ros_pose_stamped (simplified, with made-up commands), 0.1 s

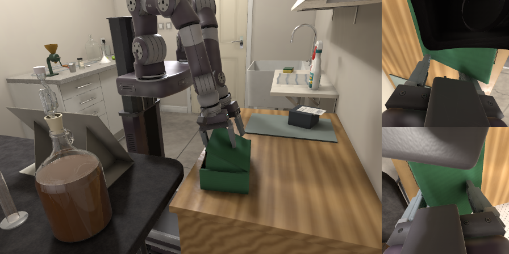R 360 -283 109, 22 3 -97, 96 14 22, 83. L 379 -160 102, 33 0 -94, -93 17 -33, 62. Base. Camera 578 -1034 519, -37 84 -40, 92 38 -5
right_pose: {position: {x: 0.3605, y: -0.2833, z: 0.1092}, orientation: {x: 0.650, y: 0.752, z: 0.085, w: 0.074}}
right_gripper: {position: 0.0827}
left_pose: {position: {x: 0.3785, y: -0.1601, z: 0.1017}, orientation: {x: -0.637, y: 0.752, z: -0.108, w: 0.130}}
left_gripper: {position: 0.0618}
base: {forward: 0.0000, left: 0.0000, turn_left: 0.000}

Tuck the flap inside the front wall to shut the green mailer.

right_pose: {position: {x: 0.3564, y: -0.2835, z: 0.1044}, orientation: {x: 0.649, y: 0.751, z: 0.090, w: 0.079}}
right_gripper: {position: 0.0820}
left_pose: {position: {x: 0.3793, y: -0.1591, z: 0.0964}, orientation: {x: -0.635, y: 0.753, z: -0.107, w: 0.136}}
left_gripper: {position: 0.0628}
base: {forward: 0.0000, left: 0.0001, turn_left: 0.000}
